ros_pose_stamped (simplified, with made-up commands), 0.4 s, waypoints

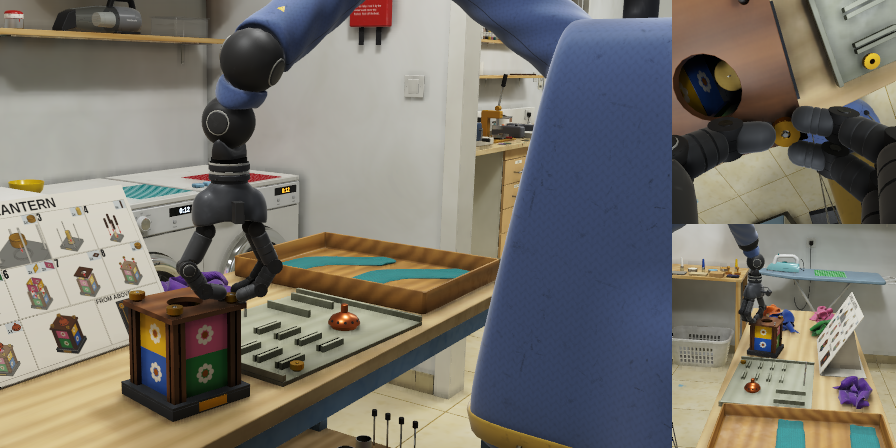R 595 95 158, -1 0 -100, -50 -87 0, 10, tips 0 -18 158, 15 15 160, -15 14 161. Camera -242 975 506, 58 -79 -19, -80 -59 2
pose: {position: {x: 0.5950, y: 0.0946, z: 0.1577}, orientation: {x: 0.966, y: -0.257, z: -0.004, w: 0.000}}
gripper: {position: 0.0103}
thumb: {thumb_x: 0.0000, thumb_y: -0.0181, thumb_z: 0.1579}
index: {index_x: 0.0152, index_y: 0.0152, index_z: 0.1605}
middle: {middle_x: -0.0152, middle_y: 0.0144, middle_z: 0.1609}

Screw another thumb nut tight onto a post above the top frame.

pose: {position: {x: 0.5972, y: 0.0943, z: 0.1568}, orientation: {x: 0.779, y: -0.627, z: -0.003, w: 0.000}}
gripper: {position: 0.0000}
thumb: {thumb_x: 0.0000, thumb_y: -0.0079, thumb_z: 0.1525}
index: {index_x: 0.0152, index_y: 0.0032, index_z: 0.1540}
middle: {middle_x: -0.0152, middle_y: 0.0024, middle_z: 0.1544}
